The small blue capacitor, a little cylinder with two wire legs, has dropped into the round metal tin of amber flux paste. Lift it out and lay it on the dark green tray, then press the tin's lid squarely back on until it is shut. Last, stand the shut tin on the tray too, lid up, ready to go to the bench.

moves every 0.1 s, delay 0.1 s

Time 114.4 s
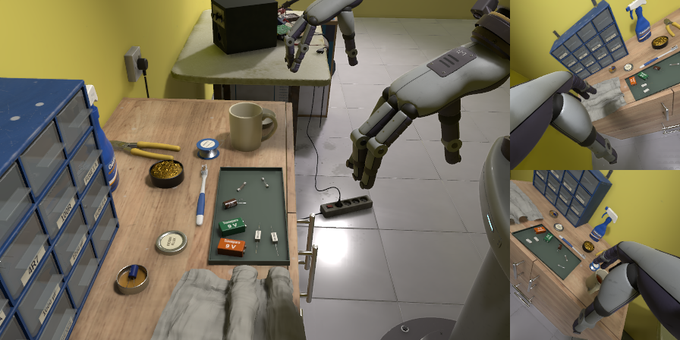C536 R538581459500600500402500482106t516488636i528615637m505616638r482616634 L549574359500600500598500519106t517512636i528385637m505384638r482384634

hold
L496503500
L490507500
L481513501499501500500
L472518501499502501500
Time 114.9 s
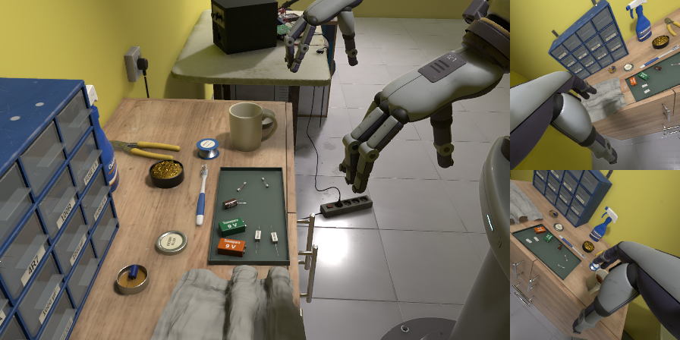C536 R538581459500600500402500482106t516488636i528615637m505616638r482616634 L546576359500600500598500519106t517512636i528385637m506384638r482384634

L464523501498503502500
L459527501497504503500
L457528502497505503500
L457528502497505503500
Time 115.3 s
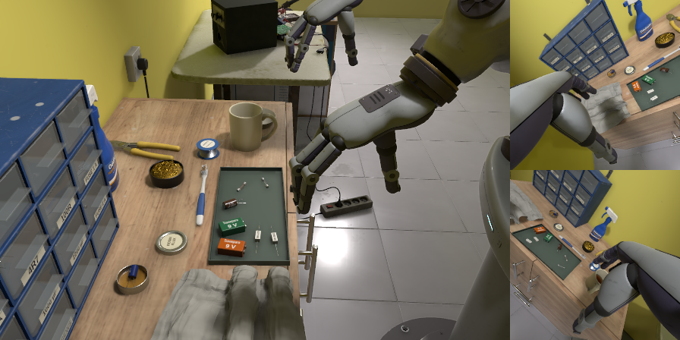C536 R538581459500600500402500482106t516488636i528615637m506616638r482616634 L530587359498600497599503514106t517512636i528385637m506384638r482384634

L456529502497505503500
L457529502497504503500
L456529501497504503500
L456528501497505504500
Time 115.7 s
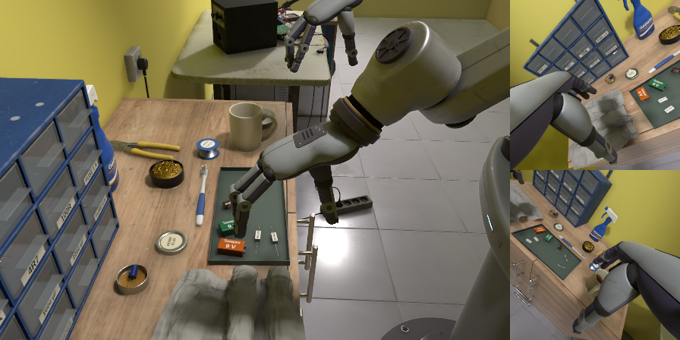C536 R538581459500600500402500482106t516488636i528615637m506616638r482616634 L511599359494600492600506506106t517512636i528385637m506384638r482384634

L456527502496505504500
L455528502496505503500
L456528502497504503500
L455528501497504504500
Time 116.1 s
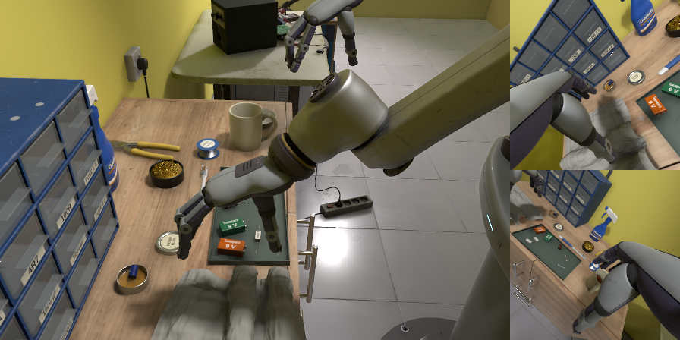C536 R538581459500600500402500482106t516488636i528615637m505616638r482616634 L492612359490599487600510499106t517512636i528385637m505384638r482384634

L458525501497504504500
L462524501498504503500
L471517501499502502500
L479511501
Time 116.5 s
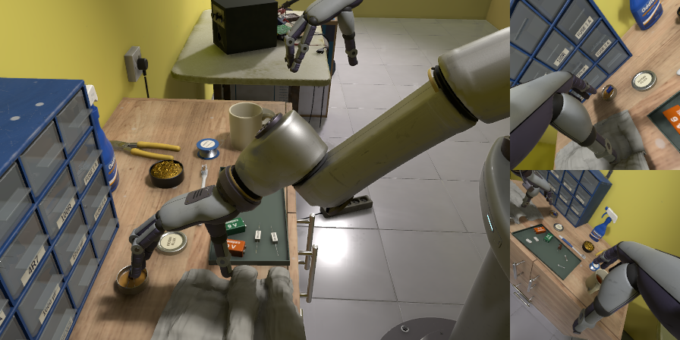C536 R538581459500600500402500482106t516488636i528615637m506616638r482616634 L475623359486598484599513493106t517512636i528385637m505384638r482384634

L488505501
hold
hold
L500500500
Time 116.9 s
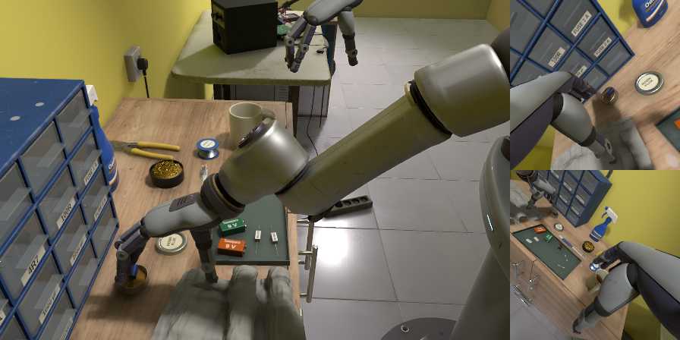C536 R538581459500600500402500482106t516488636i528615637m505616638r482616634 L470625359485598484599514493106t517512636i528385637m506384638r482384634

hold
Lt508496501i500496499m500499500
Lt540471501i501489495m500488499r500496499
Lt563438485i503473485m500473494r498484494
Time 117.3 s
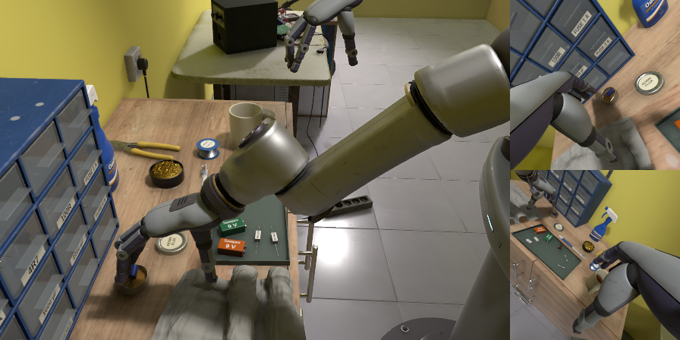C536 R538581459500600500402500482106t516488636i528615637m506616638r482616634 L470625359485598484599514493106t522510637i529383637m506384638r482384634

Lt555410463i504465476m500458482r497470485
Lt512404448i504469474m500460477r497470483
Lt481430459m500476484r497473480
Lt479467480i500497496m500490491r499489491
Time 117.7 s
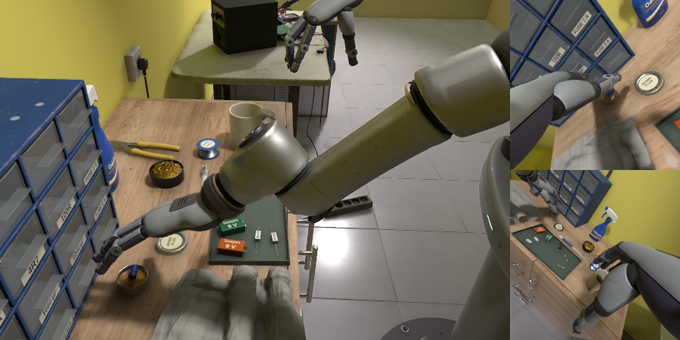C536 R538581459500600500402500482106t516488636i528615637m506616638r482616634 L470625359485598484599514493060t588422604i533349614m506342623r480356621

Lt488491496i500503503m500500499r499495494
Lt495504507i499510510m500530520r501508507
Lt490512515i498518516m500591523r506559525
Lt482519517i497523517m500626484r510611503
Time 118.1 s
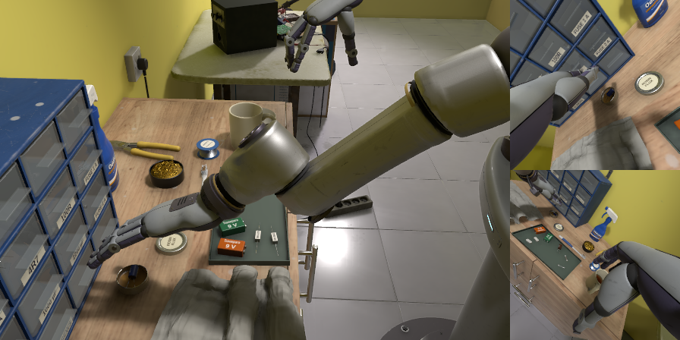C536 R538581459500600500402500482106t516488636i528615637m506616638r482616634 L470625359485598484599514493025t563391588i532350615m505350628r479349615

Lt476520514i498517512m500604449r509612466
Lt480514507i499510506r505572446
Lt490507502i499508504
Li499506503m500503490
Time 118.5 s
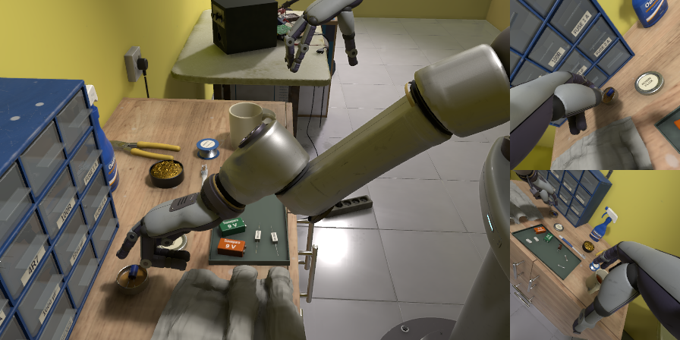C536 R538581459500600500402500482106t516488636i528615637m505616638r482616634 L470625359485598484599514493000t537412605i530370630m506471590r489472590

Lt500502500r500502491
L500504501502499500500t500502499
L500511502505496500500m500500499
L500518502509493500500t499500500
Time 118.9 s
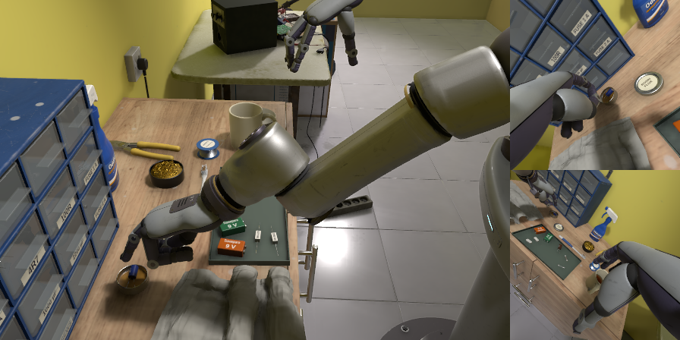C536 R538581459500600500402500482106t516488636i528615637m506616638r482616634 L470626359485598485599514494000t537414604i529375632m505473584r489475578

L500522501512491500500
L500521501510493500500
L500517501505496500500
L499510500502499500500
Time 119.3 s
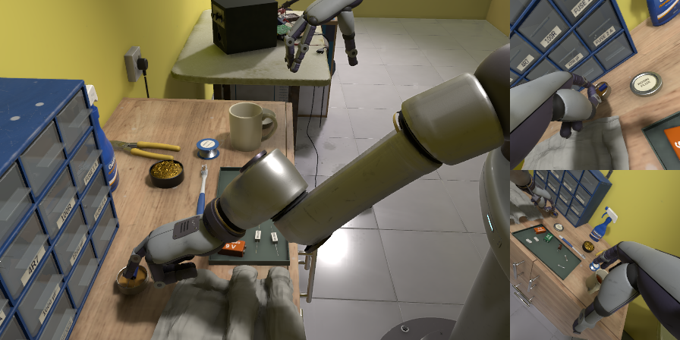C536 R538581459500600500402500482106t516488636i528615637m505616638r482616634 L470636361486599498599514507000t536414604i529376632m505472584r489475577

L500505500
L500501500
hold
hold
L500502500
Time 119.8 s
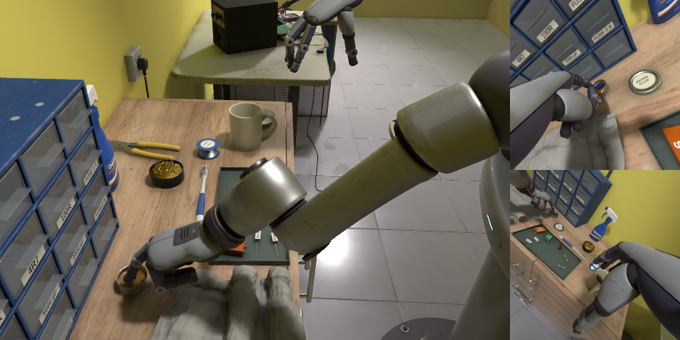C536 R538581459500600500402500482106t516488636i528615637m506616638r482616634 L470637361486599499599514508000t536414604i529376632m505472584r489475577

L499506499
L499508499
L499507499
L500505500
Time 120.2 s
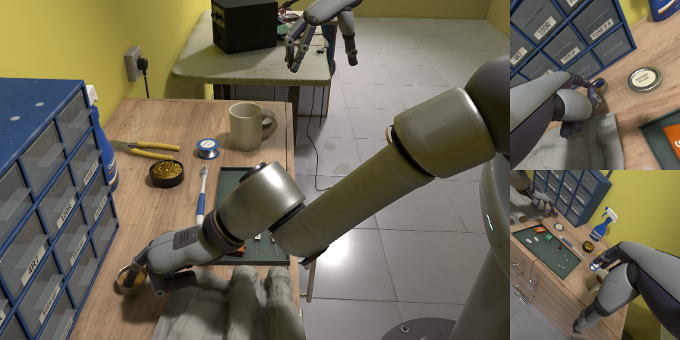C536 R538581459500600500402500482106t516488636i528615637m506616638r482616634 L470639360486599499599514508000t536414604i529375632m506472584r489475577

hold
Li500501501
hold
Li500502501
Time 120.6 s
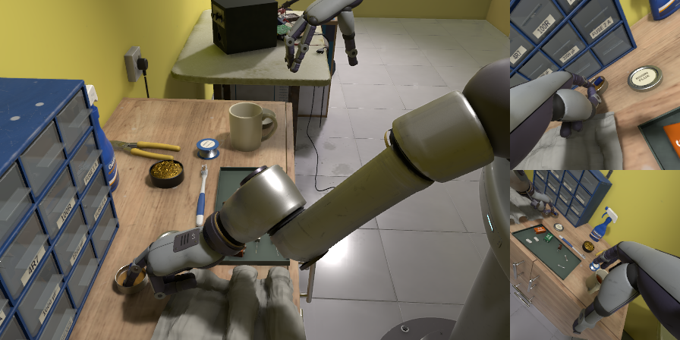C536 R538581459500600500402500482106t516488636i528615637m505616638r482616634 L470640360485599499599515508000t536414604i530375632m505472584r489475577

Li500501500
Li500502501
L502505501
L505506501i500502501
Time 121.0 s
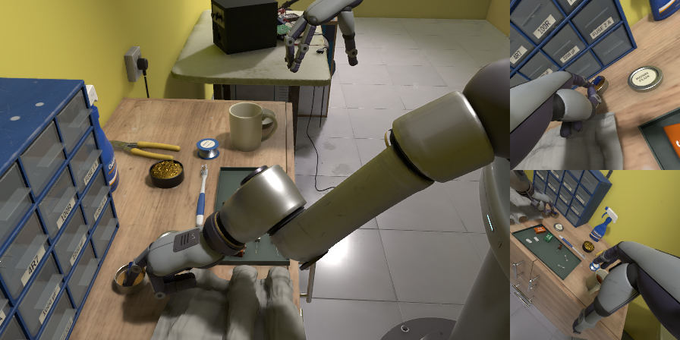C536 R538581459500600500402500482106t516488636i528615637m505616638r482616634 L470640360485599499599515508000t536414604i529375632m505472584r489475577

L510506500i500501500
L514505500i500504501
L513503500
L510502500
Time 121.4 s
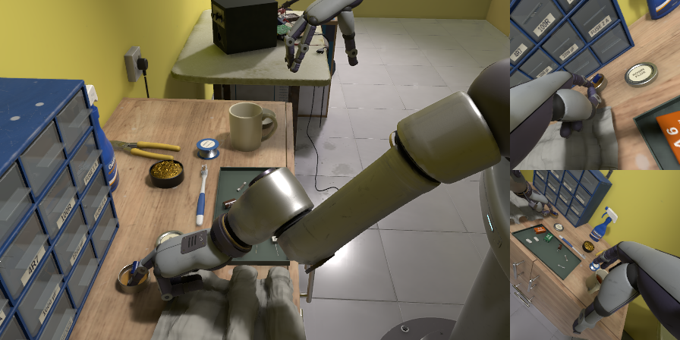C536 R538581459500600500402500482106t516488636i528615637m506616638r482616634 L473641360485599499599515508000t536414604i530372631m506472584r489475577

L506498500
L504494500i499505502
L501488500i499505503
L500482499i500505502
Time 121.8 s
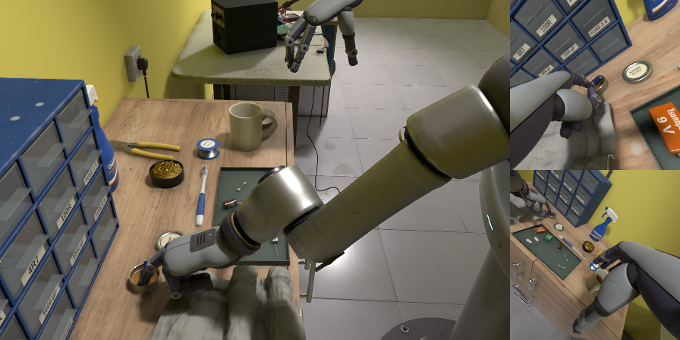C536 R538581459500600500402500482106t516488636i528615637m506616638r482616634 L476640360486599499599514508000t536414604i529377633m506472584r489475577

L500478499i500503501
L500477500i500499500
L500482501i500496499
L500488500i500496498
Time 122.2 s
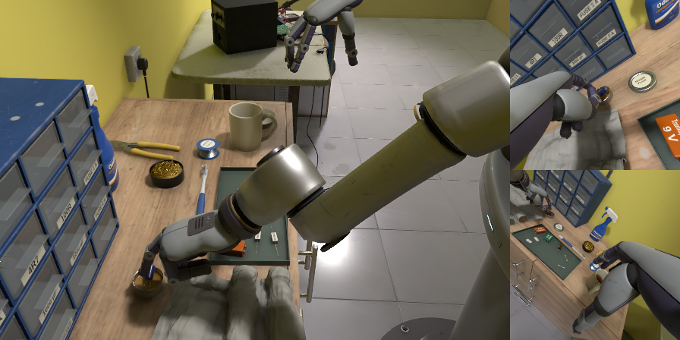C536 R538581459500600500402500482106t516488636i528615637m505616638r482616634 L476631360486599499599514508000t536414604i529380634m505472584r489475577

L500494500
hold
Li500499500
hold
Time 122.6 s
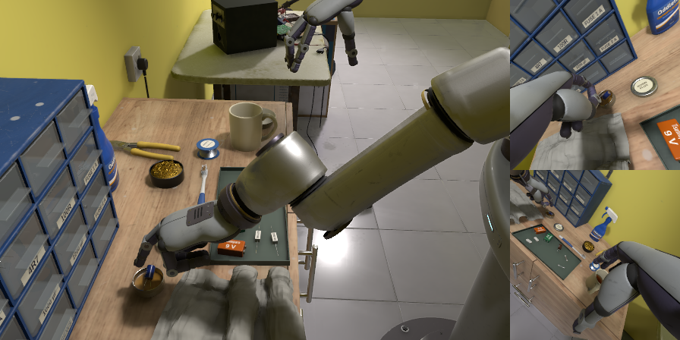C536 R538581459500600500402500482106t516488636i528615637m506616638r482616634 L476628360486599499599514508000t536414604i529376633m506472584r489475577

hold
Lt500507508i500502501m500499501
Lt497528524i499505502m500498505r500499502
Lt490566535i499508504m500496508r500497506
Lt485576526i499508504m500493512r500495509
Lt485569508m500494510r500495509
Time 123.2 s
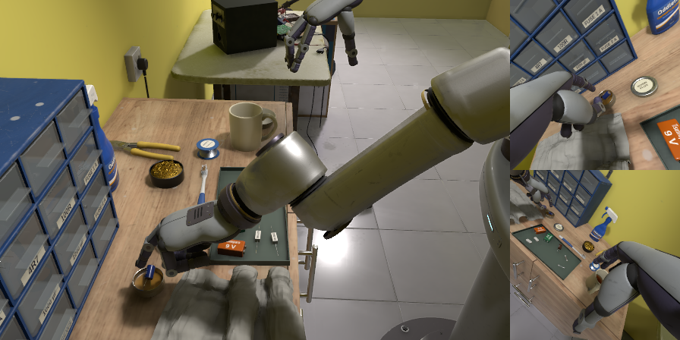C536 R538581459500600500402500482106t516488636i528615637m505616638r482616634 L476628360486599499599514508000t533441629i529380635m506470588r489474579

Lt489541496m500495507
Lt494521495
hold
Lt499496500i500503501
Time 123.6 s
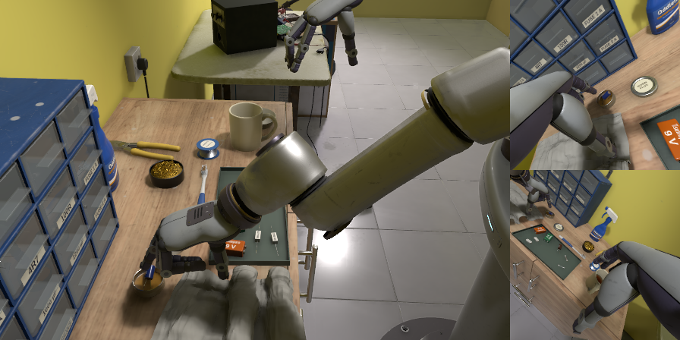C536 R538581459500600500402500482106t516488636i528615637m505616638r482616634 L476628360486599499599514508068t517509637i528386637m506464598r489469588

L498500500t500488501i499508501
L496500500500499500500t500484501i499511501
L493501501501498499500t500487500i499511500
L491501501501497499500t500488500i499510499
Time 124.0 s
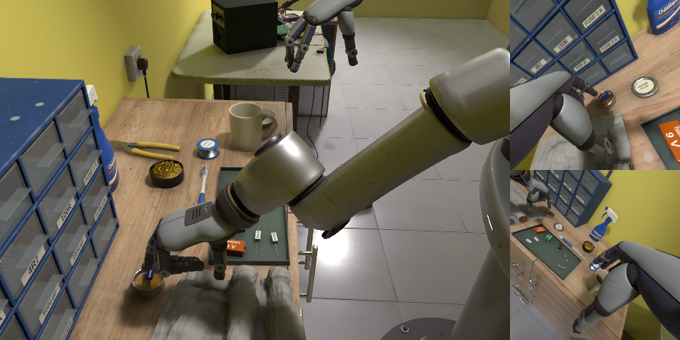C536 R538581459500600500402500482106t516488636i528615637m506616638r482616634 L475628360486599499599514508059t517503637i528391639m506463599r489469588

L489501501502496499500t500487500i499510500
L487500501502495498500t500485500i499511500
L484500501503495498500t500488500i499512500
L483501501503494498500t500491500i499510500
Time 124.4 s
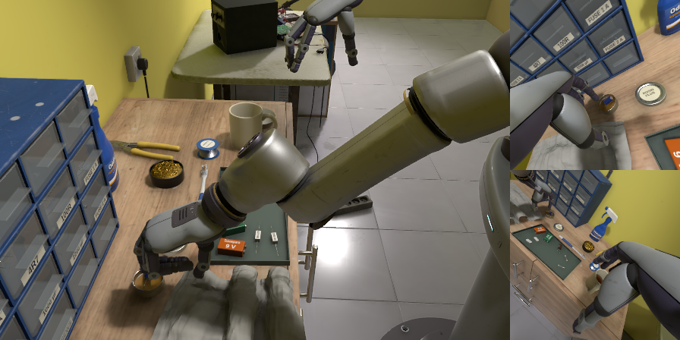C536 R538581459500600500402500482106t516488636i528615637m506616638r482616634 L470628361488599501598511514033t517484637i526407639m505463599r489469588

L482501501503493498500t500492500i499511500
L483501502503493497500t500492500i499512500
L484500501502494498500t500491500i499513500
L487500502502495498500t500491500i499513500
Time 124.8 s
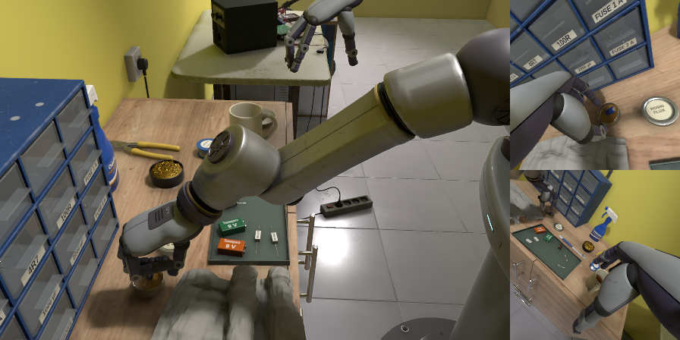C536 R538581459500600500402500482106t516488636i528615637m506616638r482616634 L463628361492600506597507524014t516473637i525421639m505463599r489469588

L489500501502496499500t500497499i499505499m500501499r500500499
L491501501501497499500t500501500i500503500m500501500r500500501
L494500500t500501500i500502500m500501500r500500501
L496500501t500496499i499506498m500500499r500501498
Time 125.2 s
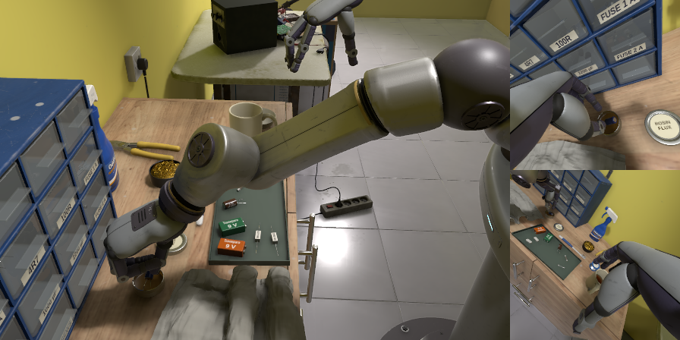C536 R538581459500600500402500482106t516488636i528615637m505616638r482616634 L458629362494599508595504529003t517467636i524431638m505464598r489469588

Lt500499500i500502500m500499500r500500499
L499500501t500499500i500502500
Lt500496499i499504499m500501498r500500498
Lt500501500i500499500m500500501r500500501
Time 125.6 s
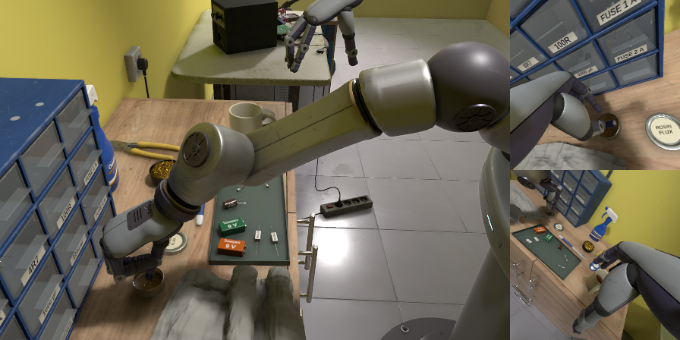C536 R538581459500600500402500482106t516488636i528615637m505616638r482616634 L457629362494599508595504530000t517466637i524435638m506464598r489470587

Lt500499500m500500501
L503502502500504500500t500500501
L505505505500508500500
L505507504500508500500
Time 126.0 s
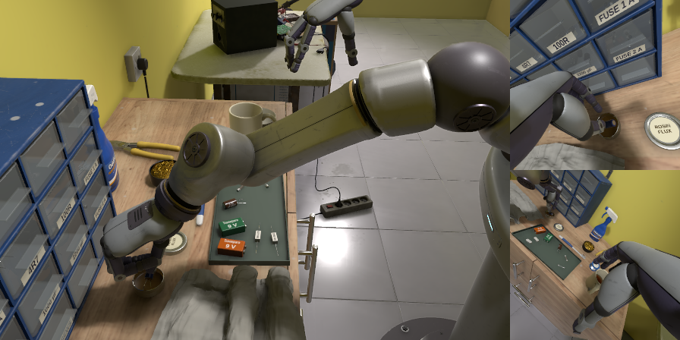C536 R538581459500600500402500482106t516488636i528615637m505616638r482616634 L458629363494599508596504527000t517465637i524434638m506464599r489470588

L504509503501507500500
L502509502
L501509501
L500507500
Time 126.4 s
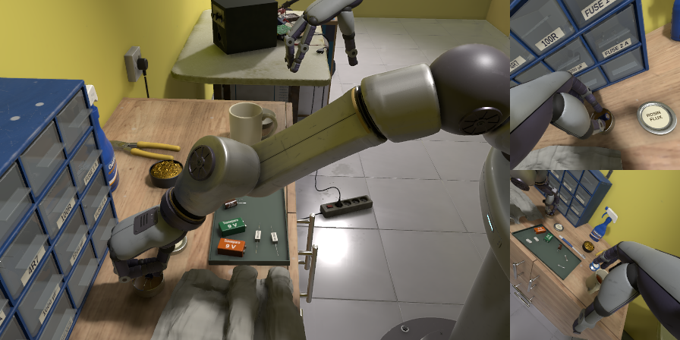C536 R538581459500600500402500482106t516488636i528615637m505616638r482616634 L459632364495599509598504518000t517465637i524434638m506464599r489470588

L500506499
L500505500
hold
Li500498501
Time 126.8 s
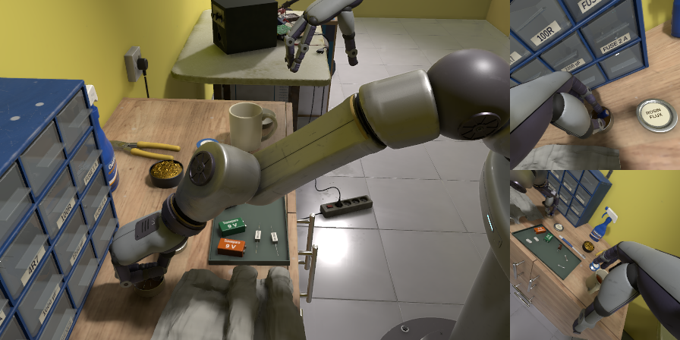C536 R538581459500600500402500482106t516488636i528615637m505616638r482616634 L459634364494599509598504518000t517463637i524435637m506463599r489470588

Lt499502500i500497501
Lt499501500i500500501
Li499503500
Li500499500
Lt500496499i500502499m500501498r500500498
L500501501t500494499i500504498m500502495r500502495
L500498501
